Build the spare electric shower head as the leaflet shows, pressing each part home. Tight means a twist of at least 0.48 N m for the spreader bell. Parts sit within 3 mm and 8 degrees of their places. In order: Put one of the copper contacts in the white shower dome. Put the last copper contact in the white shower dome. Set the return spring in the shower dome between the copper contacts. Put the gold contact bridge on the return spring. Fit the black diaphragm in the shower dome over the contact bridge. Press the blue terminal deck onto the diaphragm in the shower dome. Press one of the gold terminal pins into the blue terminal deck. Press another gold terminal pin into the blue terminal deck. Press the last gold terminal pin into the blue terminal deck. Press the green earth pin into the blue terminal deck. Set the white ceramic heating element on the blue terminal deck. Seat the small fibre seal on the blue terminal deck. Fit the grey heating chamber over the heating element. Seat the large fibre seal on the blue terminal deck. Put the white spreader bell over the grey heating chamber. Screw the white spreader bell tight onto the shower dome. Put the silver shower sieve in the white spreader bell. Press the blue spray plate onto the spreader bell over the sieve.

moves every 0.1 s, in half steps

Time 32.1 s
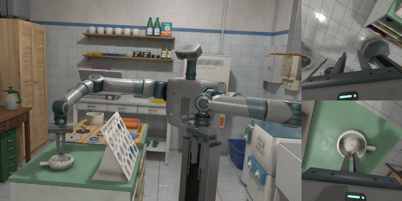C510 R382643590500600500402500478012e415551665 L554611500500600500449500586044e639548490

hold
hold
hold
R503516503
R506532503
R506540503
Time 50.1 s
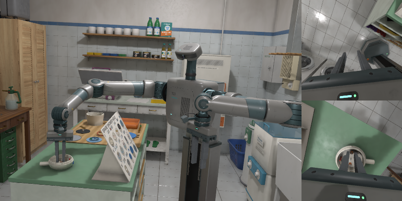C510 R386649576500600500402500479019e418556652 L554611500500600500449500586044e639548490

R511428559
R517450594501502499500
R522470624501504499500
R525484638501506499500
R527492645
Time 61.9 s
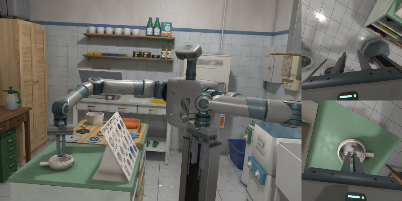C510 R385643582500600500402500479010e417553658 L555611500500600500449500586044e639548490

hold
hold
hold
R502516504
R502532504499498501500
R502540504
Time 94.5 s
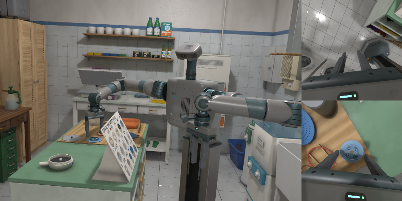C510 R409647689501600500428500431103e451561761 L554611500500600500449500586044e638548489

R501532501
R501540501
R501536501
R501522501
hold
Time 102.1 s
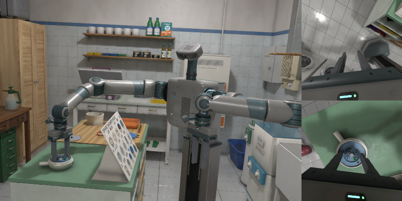C510 R384648583500600500553500585071e417555657 L555611500500600500449500586044e638548489

R502512504
R502500504
R500492503
R500486503
hold
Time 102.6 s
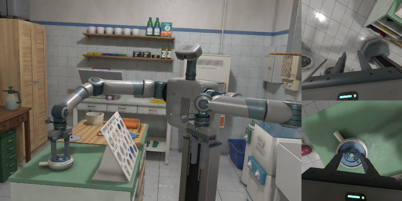C510 R384648583500600500553500585071e417554658 L554611500500600500449500586044e639548489

R503486503
hold
hold
hold
hold
R503474508500494500500e500486500
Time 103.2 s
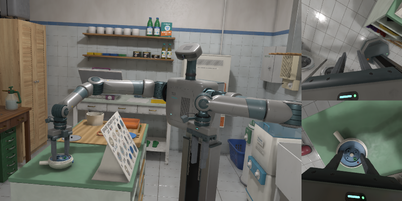C510 R384647583500600500553500585071e417554658 L554611500500600500449500586044e639548490

R505454521500484500500e499468518
R513446550500464500500
R523454584500444500500
R528470608500428500500
R530484618500420497500
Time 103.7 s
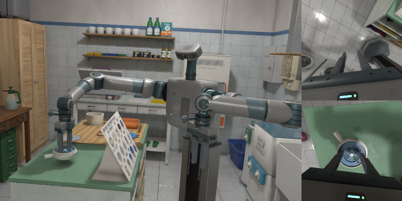C510 R387639596499600500523500597071e415547671 L555611500500600500449500586044e639548490

R530494618500416497500
R531496613501414499500
R531496611500412500500
R530498609500412500500
R530498606501414499500e515504598
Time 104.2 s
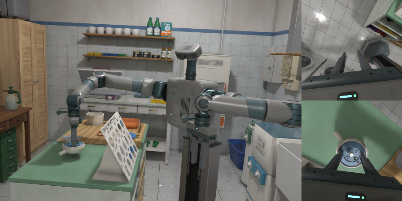C510 R393639619499600500462500593071e416547696 L554611500500600500449500586044e639548490

R528498605501414499500e519504597
R530496604501414499500e524504595
R530498604500414500500e528508597
R530498604500412500500e532512598
R528496605500412500500e536512596
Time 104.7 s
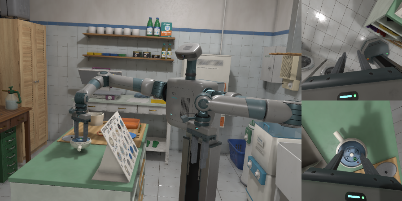C510 R399639640499600500416499554071e421548717 L554611500500600500449500586044e639548490

R528496605501412499500
R528498605501414499500
R531498605501414499500
R531498608500414500500
R531498611500412500500
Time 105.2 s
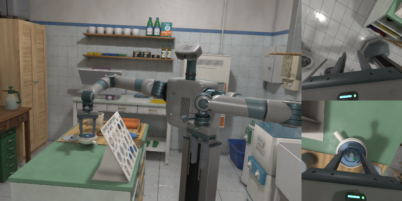C510 R404639659499600500400499501071e431553738 L554611500500600500449500586044e639548489

R531498613500412500500
R533502618501414499500
R532506616501418499500
R528518597501432499500
R521528571500450500500
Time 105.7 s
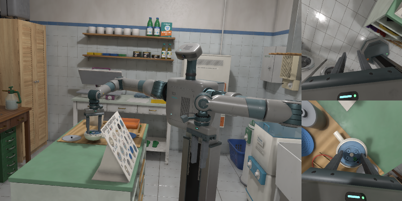C510 R410641684500600500418500442071e447560758 L554610500500600500449500586044e638548489

R514530540500470500500
R508526518
R503514506
hold
R503500500
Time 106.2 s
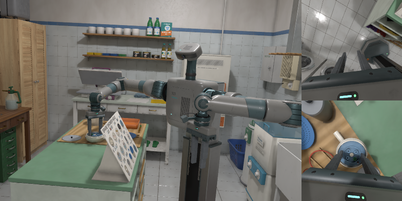C510 R411646687500600500424500435071e451561761 L554611500500600500449500586044e638548489

hold
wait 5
R504496498
hold
hold
hold
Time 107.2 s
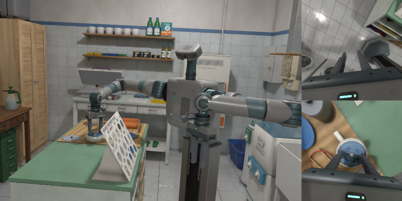C510 R411646687500600500424500435071e450561760 L554611500500600500449500586044e638548489

R500496500500500500510
R501496501500500500508
R501498501
hold
hold
hold
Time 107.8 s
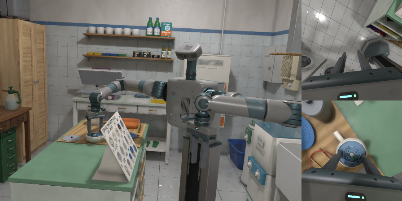C510 R411646687500600500424500435079e450561760 L554611500500600500449500586044e638548489

hold
R503466500
R501434499
R501412499
R500416500
R501440501
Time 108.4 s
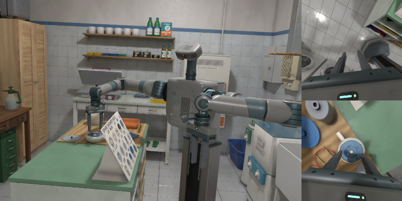C510 R411637686500600499424499435079e452561761 L554611500500600500449500586044e638548489

hold
hold
hold
hold
B499503495
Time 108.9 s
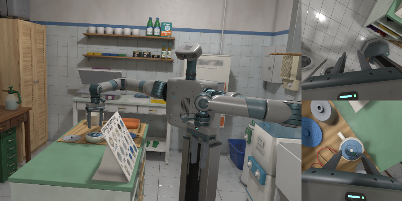C510 R411631687500600500424500435079e452561762 L554611500500600500449500586044e638548489

B495512482
B490525464
B486535449
R511490496 B485541441
B485541442
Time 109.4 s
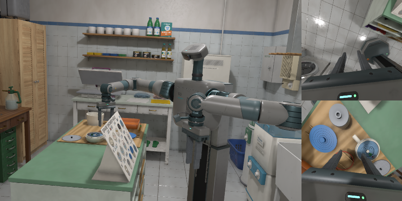C510 R431631702500600500416500446079e482561770 L547610497500600500462500592044e629548475

B487535449
B490525462
B495512480
hold
hold
